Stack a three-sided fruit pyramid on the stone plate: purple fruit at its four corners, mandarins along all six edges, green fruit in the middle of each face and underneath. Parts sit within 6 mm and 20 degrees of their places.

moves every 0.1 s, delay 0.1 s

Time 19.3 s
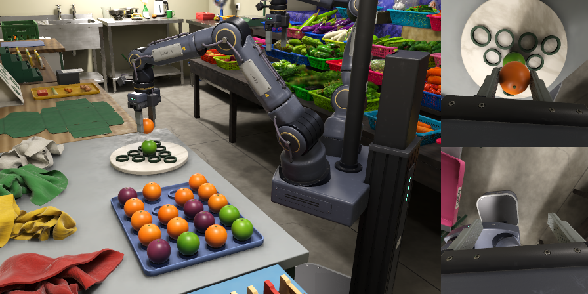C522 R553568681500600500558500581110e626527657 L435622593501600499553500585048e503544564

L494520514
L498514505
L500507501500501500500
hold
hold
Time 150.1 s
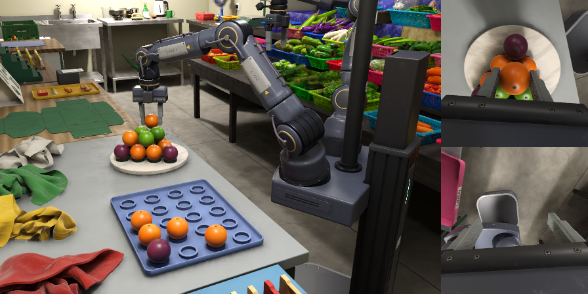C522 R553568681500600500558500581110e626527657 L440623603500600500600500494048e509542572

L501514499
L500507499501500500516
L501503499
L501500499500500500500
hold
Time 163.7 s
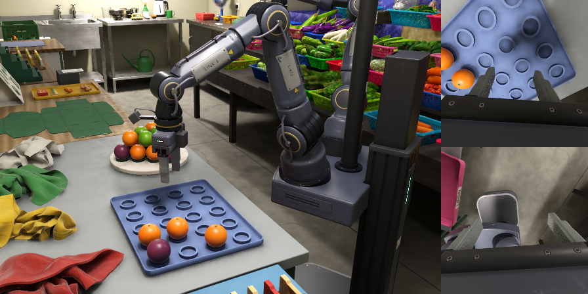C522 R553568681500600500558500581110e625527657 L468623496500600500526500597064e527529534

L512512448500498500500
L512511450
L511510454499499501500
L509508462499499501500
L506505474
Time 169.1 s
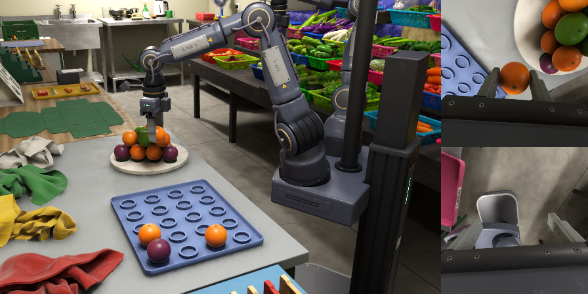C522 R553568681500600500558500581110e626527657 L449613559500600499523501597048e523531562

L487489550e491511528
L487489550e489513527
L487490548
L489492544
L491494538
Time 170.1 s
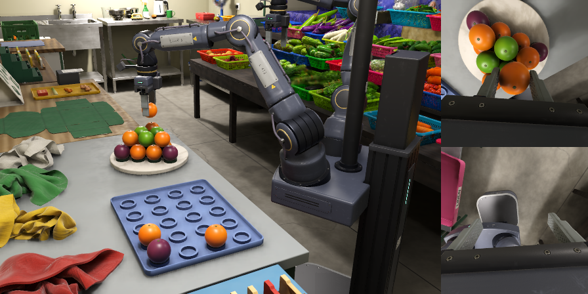C522 R553568681500600500558500581110e626527657 L439609595500600500523500597048e516541579

hold
hold
hold
L500499498
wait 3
L501506500
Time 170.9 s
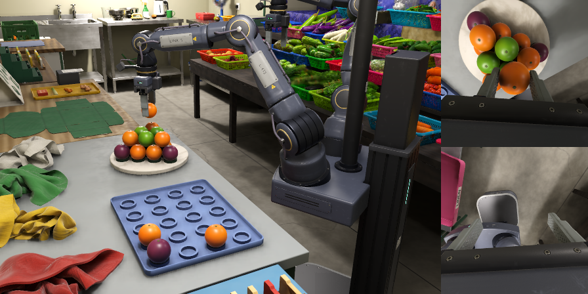C522 R553568681500600500558500581110e626527657 L439609595500600500523500597048e516541579

L501513500
L501518499
L500518499
L500513500
L501507500500500500516
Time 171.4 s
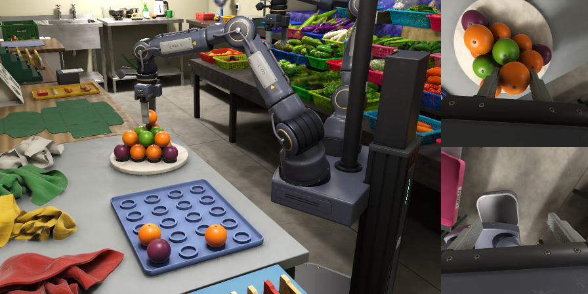C522 R553568681500600500558500581110e626527657 L439617595500600500523500597048e514542580

L501503499
hold
hold
hold
hold
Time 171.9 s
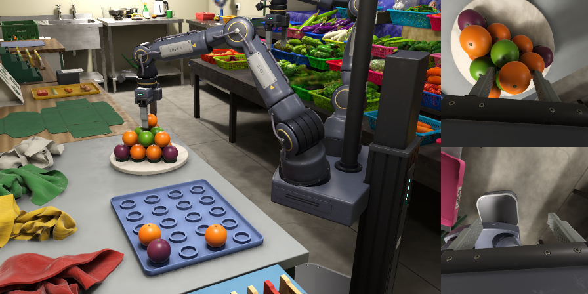C522 R553568681500600500558500581110e626527657 L439618595500600500523500597064e514542580

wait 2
L501496499
L501493499
L501488499
L501481498
L502469494e503496495
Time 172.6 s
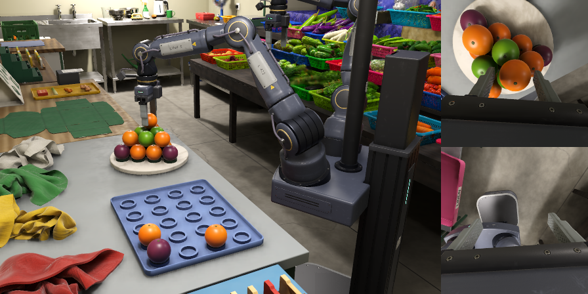C522 R553568681500600500558500581110e626527657 L439614595500600500523500597064e515541579

L502459488e504493491
L504457477e505490485
L506460465
L508472455
L508484448
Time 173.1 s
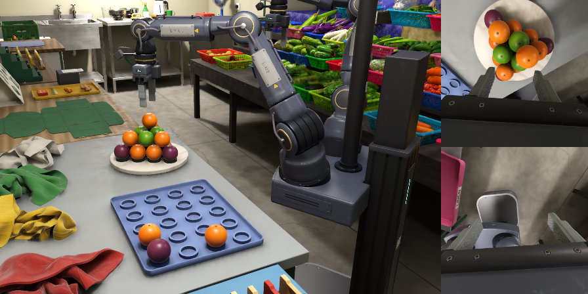C522 R553568681500600500558500581110e626527657 L441594583500600500523500597064e519535570

L509497445
L509505444
L509511446
L509514445e504495479
L509517446e502497481
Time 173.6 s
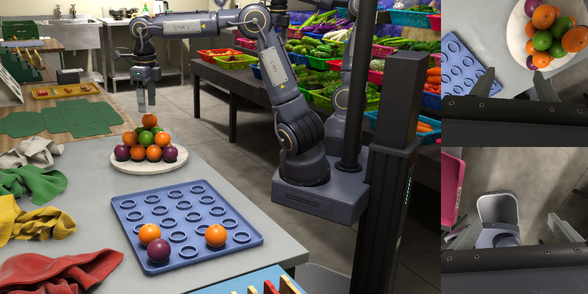C522 R553568681500600500558500581110e626527657 L445596554500600500523500597064e523530556

L508518447500500500500e500498482
L508519448
L509518449
L509518447
L509518447
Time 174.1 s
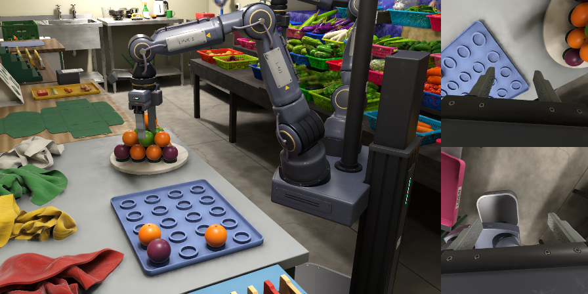C522 R553568681500600500558500581110e626527657 L449606526500600500523500597064e522530546

L509519447
L508518449
L508518449
L509518448
L509519448
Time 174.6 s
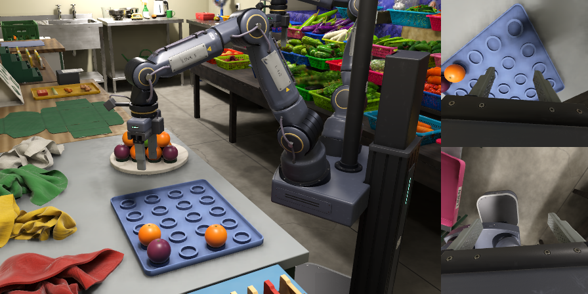C522 R553568681500600500558500581110e626527657 L453616498500600500523499597064e514534538

L508518448
L509518447e475521482
L509518448
L508516454
L507513462
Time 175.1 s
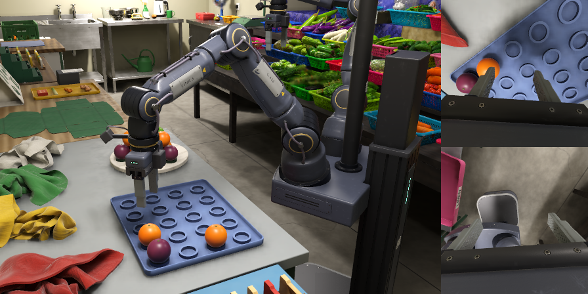C522 R553568681500600500558500581110e626527657 L457626470500600501523499597064e502545528

L505509473
L504505484
L502502493
hold
hold
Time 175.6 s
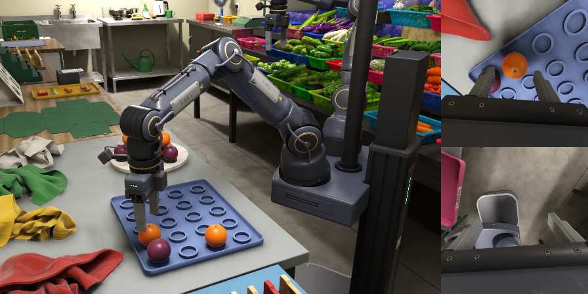C522 R553568681500600500558500581110e625527657 L459631460500600500523500597064e500550523

L502498500
hold
hold
hold
L501498501
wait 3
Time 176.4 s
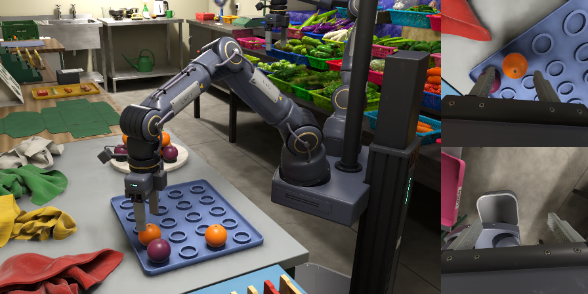C522 R553568681500600500558500581110e625527657 L459630460500600500523500597064e500549523

L502508501
L502517501
L501524501
L501525500500500500495
L502518500
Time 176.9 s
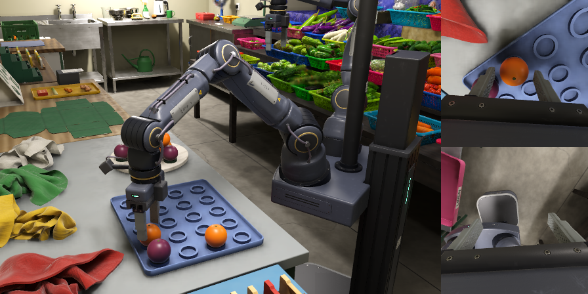C522 R553568681500600500558500581110e625527657 L459639460500600500523500597064e497552522

L502509500
L501503500
hold
L501499500500500500495
hold
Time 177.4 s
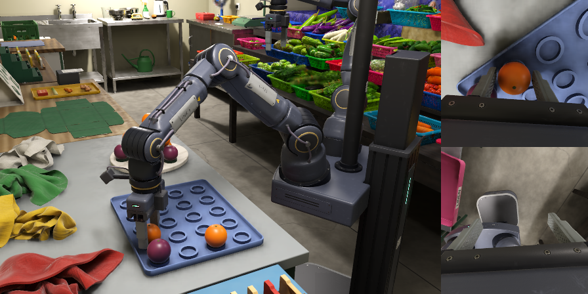C522 R553568681500600500558500581110e625527657 L459642460500600500523500597054e497554522

L502499500500500500495
hold
L501498500500500500495
hold
hold
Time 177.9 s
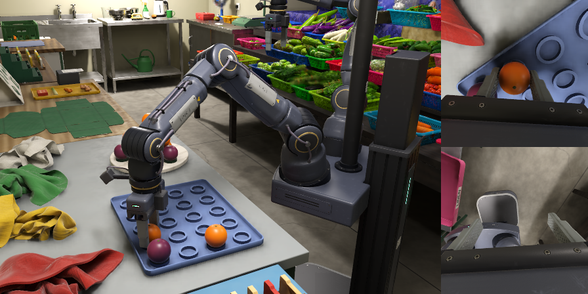C522 R553568681500600500558500581110e625527657 L459642460501600500523500597049e497554522

L502497501500500501496
L502494501
L501488502
L500482506
L497475518e507486515
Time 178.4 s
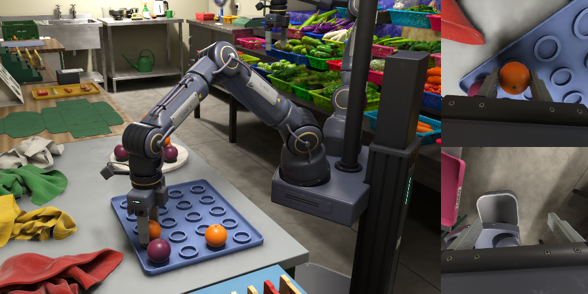C522 R553568681500600500558500581110e625527657 L459638461500600500523500597048e499551523

L494471531500499500500e511481523
L492475544500498500500
L491483550500497499500
L490487554500497499500
L489488554500497500500
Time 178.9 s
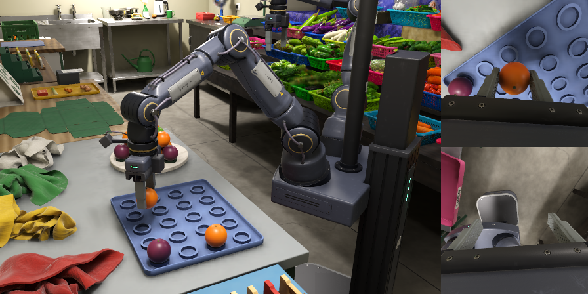C522 R553568681500600500558500581110e625527657 L454627484500600500519500598048e506541536

L489487554500497500500
L489487555501496500500
L490488554501494500500e510493524
L489488554500493500500
L489488553500493500500
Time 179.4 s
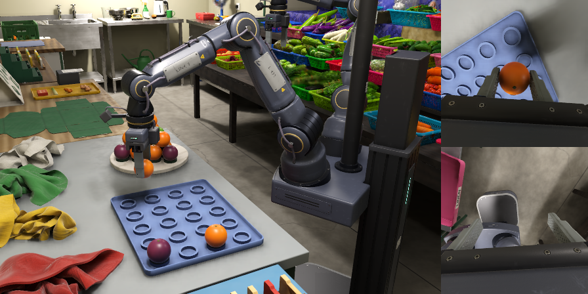C522 R553568681500600500558500581110e626527657 L447621513500600500510500599048e512535548

L490488553500492500500
L490487554501490500500
L489487555501489500500
L489488555500488500500
L489488555500488500500e498507530
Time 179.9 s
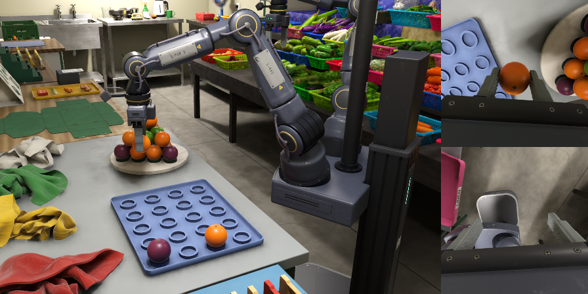C522 R553568681500600500558500581110e626527657 L441615542500600499491501600048e514535561

L489488553501487500500e497509530
L489488552501486500500
L489488553500486500500
L489489552500486501500
L490491547500487501500
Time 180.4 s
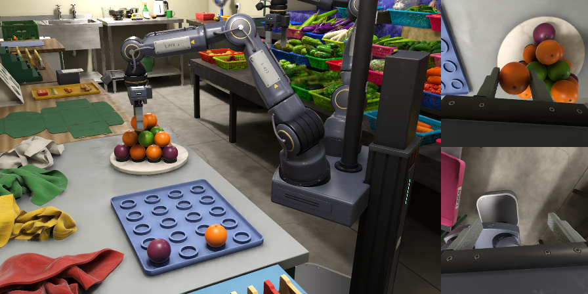C522 R553568681500600500558500581110e626527657 L435609571500600499467501594048e513541576

L492493540501489500500
L495498527501493500500
L498503514501496500500
L500503504
L500501500500499500500
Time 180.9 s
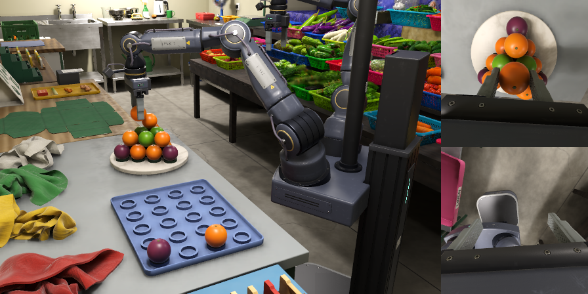C522 R553568681500600500558500581110e626527657 L432608584500600500456500590048e510545581

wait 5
L501499499
hold
hold
L500506499
L500513499
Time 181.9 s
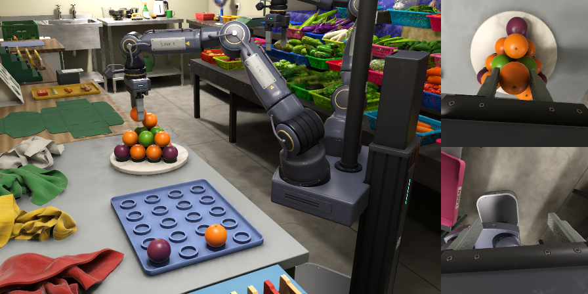C522 R553568681500600500558500581110e626527657 L432610584500600500455500589048e510546581

L501518499
L501518499500500501500
L501514499
L501507500500500500516e499504505
hold
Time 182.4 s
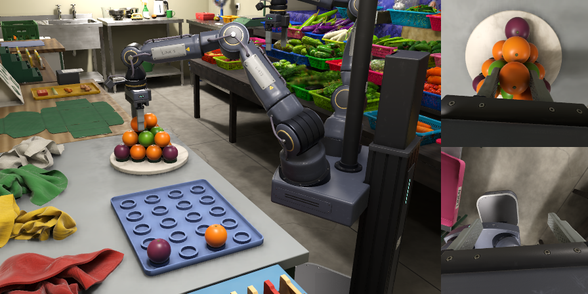C522 R553568681500600500558500581110e626527657 L432618584500600500455500589048e509547583

hold
L501499499
hold
hold
hold
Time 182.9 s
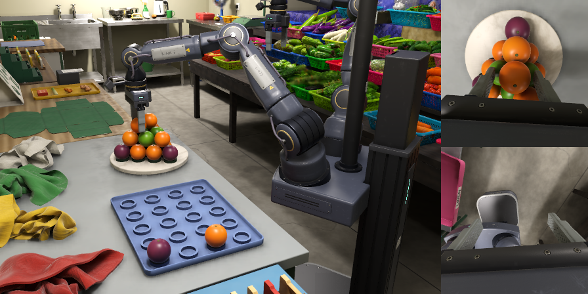C522 R553568681500600500558500581110e626527657 L432618584500600500455500589064e509547583

hold
L500497500
L500494500
L501490499
L502484498
L503472495500501500500
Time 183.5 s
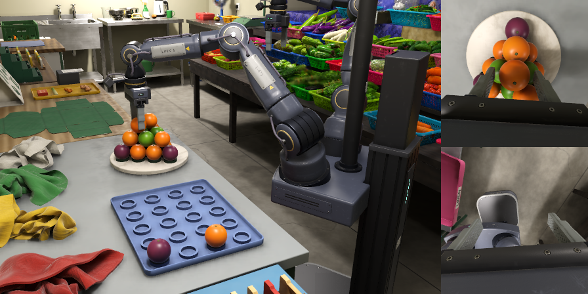C522 R553568681500600500558500581110e626527657 L432614583500600500455500589064e510547582

L505461491
L510456482500502500500
L515460473500502500500
L520468463500503500500e518480481
L523481458500503500500e521480480
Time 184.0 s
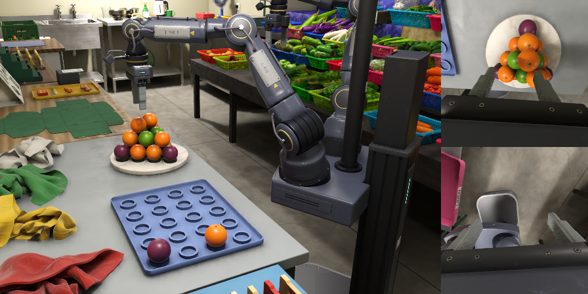C522 R553568681500600500558500581110e626527657 L437594572500600500458500591064e516538574

L526492453500503500500e522480477
L526501452500503500500e522482476
L526508452500503500500
L525512454500504500500
L525515454500505499500
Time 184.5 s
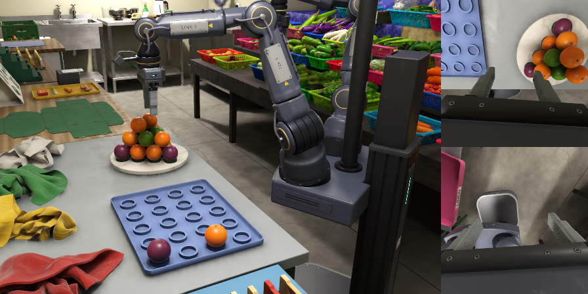C522 R553568681500600500558500581110e626527657 L451595548499600500464499593064e528528560

L525516454499506499500
L524517455499507500500e515493472
L524517455500508500500e515495470
L525517455500508500500e515497468
L524517455500509500500e514498469
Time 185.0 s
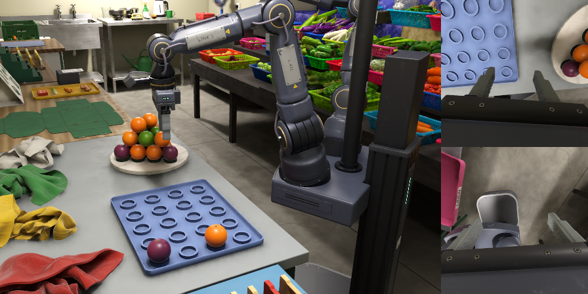C522 R553568681500600500558500581110e626527657 L463605523500600500477500597064e536525543

L524517455499510500500
L525517455499511500500
L525517455500512500500
L524517455500512500500
L525517454499513500500
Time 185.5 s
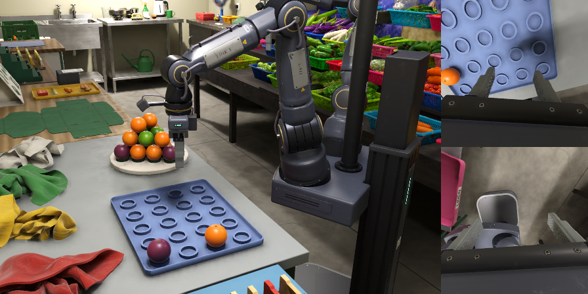C522 R553568681500600500558500581110e625527657 L476614499500600501497499600064e540525532

L525517455499514500500
L524517456500514500500
L525517455500514500500
L524517455499514500500
L524517456499514500500
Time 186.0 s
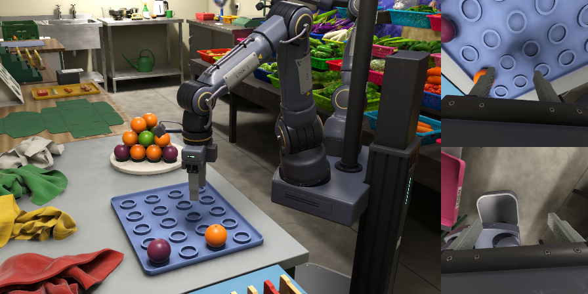C522 R553568681500600500558500581110e625527657 L489624475500600500523500597064e542528518

L521515461500512500500e507510472
L518512467500510500500e506509478
L512508478499507500500
L509505487499504500500
L504501494
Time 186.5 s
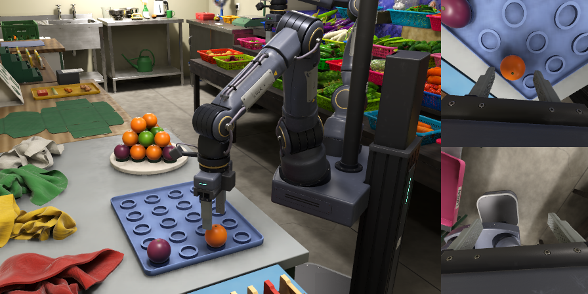C522 R553568680500600500558500581110e625527657 L497630460500600500539500592064e546533507

hold
hold
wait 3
L500500501
hold
hold
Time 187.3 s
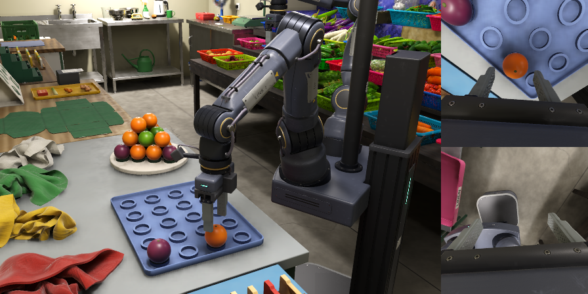C522 R553568681500600500558500581110e625527657 L497630459500600500539500592064e546533507

L501499501
hold
L501501500
L501508500
L501516500
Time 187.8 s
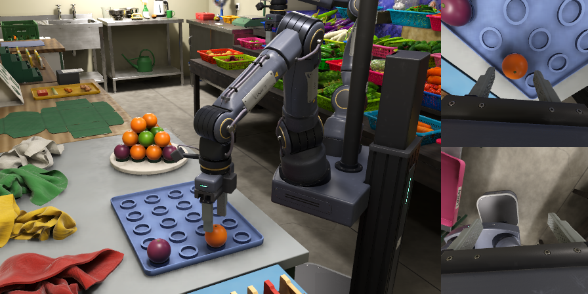C522 R553568681500600500558500581110e625527657 L497632460500600500539500592064e546533506

L501523501
L501525501500501500495
L501518501
L501509500
L501503500500500501495
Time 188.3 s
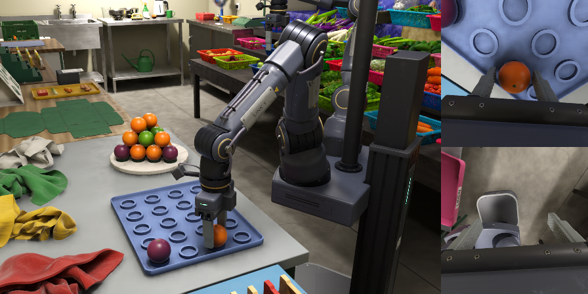C522 R553567680500600500558500581110e625527657 L497642460500600500540500592059e546537499

hold
L501499501500500500495
L501499500
L501499500500500500495
hold
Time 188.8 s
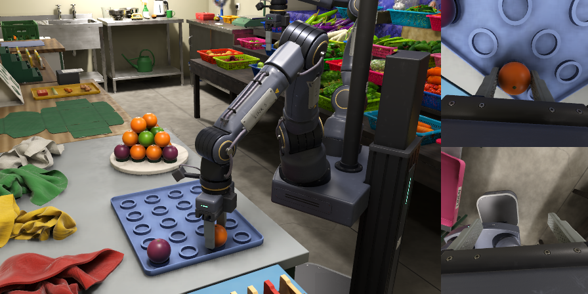C522 R553568681500600500558500581110e625527657 L497642460500600500540500592050e547538499

L501499500500500500495
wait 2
L500497501
L500494501
L500489502
L499483505
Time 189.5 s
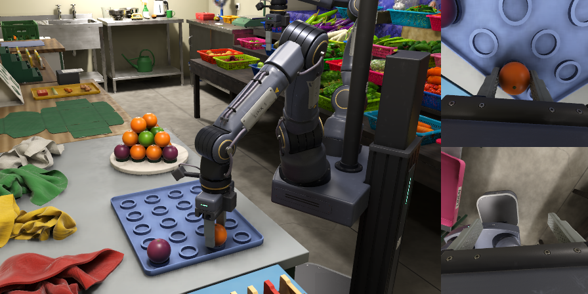C522 R553567680500600500558500581110e625527657 L497641460500600500540500592048e547537500

L495476515
L490472527
L485476539500501500500
L482484546500502500500
L480488549500502500500
